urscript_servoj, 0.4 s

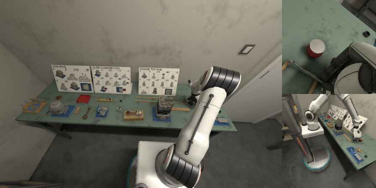R joints 26 42 96 -41 39 78, 607 -301 824, 4 29 -96, 3 -96 -29, 0, tips 21 55 176, 33 76 178, 8 77 178, -14 61 80, -31 59 73. Torso joints 569. Base. Head 3 49. Camera 19 159 1632, 65 4 -76, 5 -100 0
servoj([0.4538, 0.7388, 1.6830, -0.7175, 0.6740, 1.3688])
rq_move(255)
set_thumb([0.021, 0.055, 0.176])
set_index([0.033, 0.076, 0.178])
set_middle([0.008, 0.077, 0.178])
set_ring([-0.014, 0.061, 0.080])
set_little([-0.031, 0.059, 0.073])
set_torso([0.569])
set_base([0.000, 0.000, 0.0000])
set_head([0.0538, 0.8635])

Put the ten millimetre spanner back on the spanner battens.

servoj([0.4566, 0.7399, 1.6826, -0.7158, 0.6681, 1.3935])
set_thumb([0.020, 0.062, 0.174])
set_index([0.033, 0.074, 0.177])
set_middle([0.009, 0.073, 0.176])
set_ring([-0.015, 0.061, 0.080])
set_little([-0.030, 0.059, 0.073])
set_head([0.0562, 0.8636])
